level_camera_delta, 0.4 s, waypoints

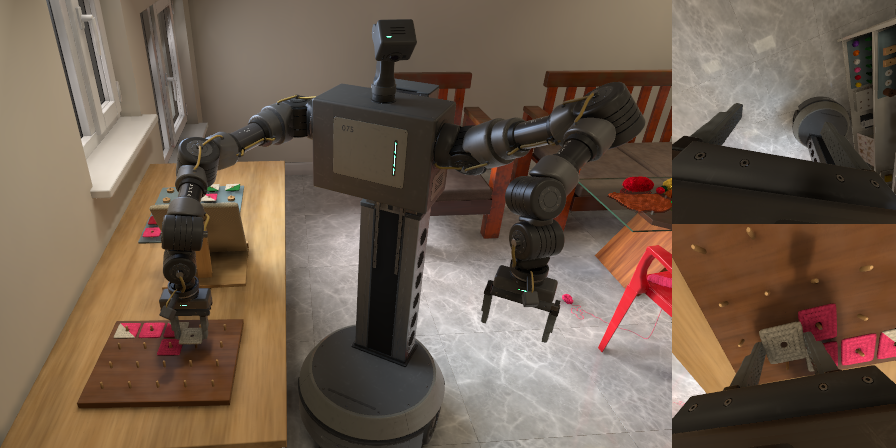R -341 883 960, 0 100 0, -100 0 -4, 55. L 374 718 813, 0 100 0, -88 0 47, 110. Base. Camera 947, 1 51 86, 100 -1 0

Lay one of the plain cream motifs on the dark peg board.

R507505496500500500485 L500500500 B500500500
